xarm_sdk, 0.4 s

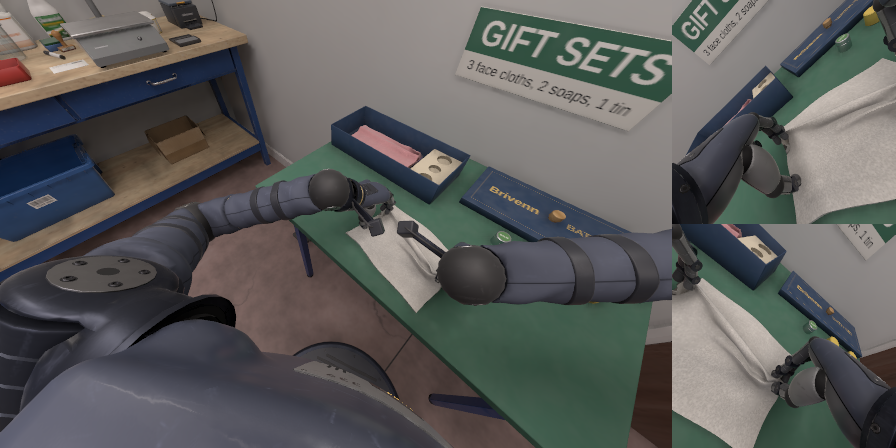R 387 -106 39, 0 -1 -100, 92 -40 0, 1, tips 18 35 125, 26 51 126, 8 51 124, -10 43 56, -22 41 51. L 483 80 33, 15 -7 -99, -87 46 -17, 56, tips 15 -11 124, 23 -82 125, 6 -82 125, -10 -40 66, -22 -40 59. Base. Camera 116 30 496, 53 24 -81, 41 -91 0
right.set_servo_cartesian([387.3, -105.5, 38.6, 179.9, 0.4, 66.5])
right.set_gripper_position(11)
right.move_thumb(17.9, 34.6, 124.9)
right.move_index(26.5, 51.0, 126.0)
right.move_middle(8.4, 50.7, 124.3)
right.move_ring(-9.8, 42.8, 55.6)
right.move_little(-21.7, 41.4, 50.8)
left.set_servo_cartesian([482.8, 80.3, 32.7, -170.3, 0.6, -117.4])
left.set_gripper_position(494)
left.move_thumb(15.3, -11.4, 124.0)
left.move_index(23.3, -82.1, 124.8)
left.move_middle(6.3, -82.3, 125.0)
left.move_ring(-9.8, -40.0, 65.8)
left.move_little(-21.8, -39.6, 59.3)
base.move(0.0, 0.0, 0.0)

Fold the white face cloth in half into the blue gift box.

right.set_servo_cartesian([387.3, -106.1, 38.3, 179.9, 0.4, 66.6])
right.set_gripper_position(0)
right.move_thumb(18.9, 68.5, 109.5)
right.move_index(18.2, 33.0, 117.4)
right.move_middle(4.6, 38.1, 117.3)
right.move_ring(-10.0, 42.7, 55.5)
right.move_little(-21.2, 41.1, 51.0)
left.set_servo_cartesian([482.7, 80.1, 19.0, -168.4, 0.5, -117.2])
left.set_gripper_position(499)
left.move_thumb(15.3, -10.8, 124.8)
left.move_index(21.4, -83.1, 125.8)
left.move_middle(7.3, -82.5, 125.1)
left.move_ring(-9.9, -39.9, 65.8)
left.move_little(-21.6, -39.6, 59.4)
base.move(-0.2, 0.0, 0.0)
